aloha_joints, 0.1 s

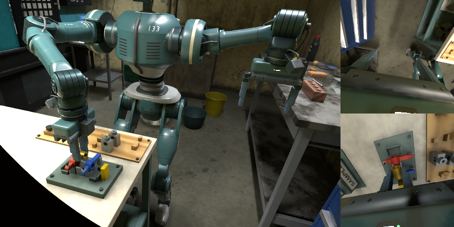R joints 96 5 -110 63 -76 76 -34, 539 -4 92, 0 0 -100, -100 0 0, 24. L joints 4 104 6 104 106 -96 15, 357 468 252, 0 0 -100, 0 -100 0, 110. Torso joints 387. Base. Camera 936 335 488, -86 -19 -47, -26 96 7
[0.067, 1.820, 0.110, 1.820, 1.857, -1.677, 0.270, 1.00, 1.678, 0.080, -1.914, 1.107, -1.320, 1.325, -0.595, 0.21, 0.387, 0.000, 0.000, 0.000]

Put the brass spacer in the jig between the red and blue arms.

[0.067, 1.820, 0.110, 1.820, 1.857, -1.677, 0.270, 1.00, 1.676, 0.079, -1.914, 1.106, -1.320, 1.324, -0.595, 0.16, 0.387, 0.000, 0.000, 0.000]
